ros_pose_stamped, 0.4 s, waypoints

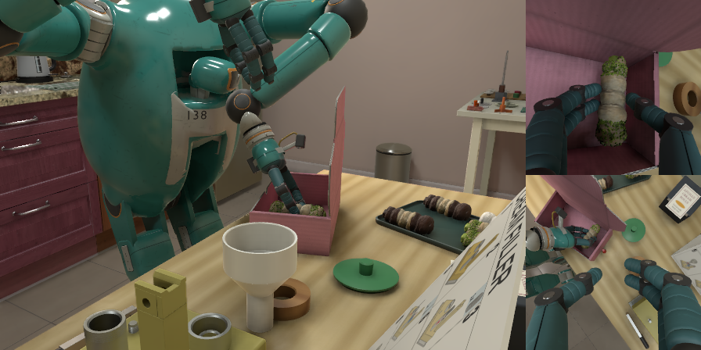R 458 -182 335, 15 37 -92, 93 -38 0, 28, tips 0 -23 145, 12 22 146, -12 22 146. L 417 -27 63, 61 0 -79, 47 -80 37, 31, tips 0 24 146, 12 -23 146, -12 -25 146. Base. Camera 959 -701 403, -65 70 -30, 73 68 0
right_pose: {position: {x: 0.4577, y: -0.1821, z: 0.3348}, orientation: {x: -0.812, y: -0.547, z: -0.170, w: 0.114}}
right_gripper: {position: 0.0276}
right_thumb: {thumb_x: 0.0000, thumb_y: -0.0229, thumb_z: 0.1454}
right_index: {index_x: 0.0115, index_y: 0.0218, index_z: 0.1465}
right_middle: {middle_x: -0.0115, middle_y: 0.0218, middle_z: 0.1465}
left_pose: {position: {x: 0.4175, y: -0.0269, z: 0.0635}, orientation: {x: 0.899, y: 0.297, z: 0.304, w: 0.103}}
left_gripper: {position: 0.0305}
left_thumb: {thumb_x: 0.0000, thumb_y: 0.0239, thumb_z: 0.1456}
left_index: {index_x: 0.0115, index_y: -0.0228, index_z: 0.1462}
left_middle: {middle_x: -0.0115, middle_y: -0.0247, middle_z: 0.1465}
base: {forward: 0.0000, left: 0.0000, turn_left: 0.000}

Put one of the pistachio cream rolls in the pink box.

right_pose: {position: {x: 0.4577, y: -0.1823, z: 0.3350}, orientation: {x: -0.811, y: -0.547, z: -0.175, w: 0.114}}
right_thumb: {thumb_x: 0.0000, thumb_y: -0.0235, thumb_z: 0.1453}
right_index: {index_x: 0.0115, index_y: 0.0217, index_z: 0.1466}
right_middle: {middle_x: -0.0115, middle_y: 0.0217, middle_z: 0.1466}
left_pose: {position: {x: 0.4189, y: -0.0284, z: 0.0375}, orientation: {x: 0.901, y: 0.293, z: 0.303, w: 0.106}}
left_gripper: {position: 0.0166}
left_thumb: {thumb_x: 0.0000, thumb_y: 0.0201, thumb_z: 0.1446}
left_index: {index_x: 0.0115, index_y: -0.0196, index_z: 0.1454}
left_middle: {middle_x: -0.0115, middle_y: -0.0221, middle_z: 0.1464}
base: {forward: 0.0003, left: -0.0003, turn_left: 0.001}
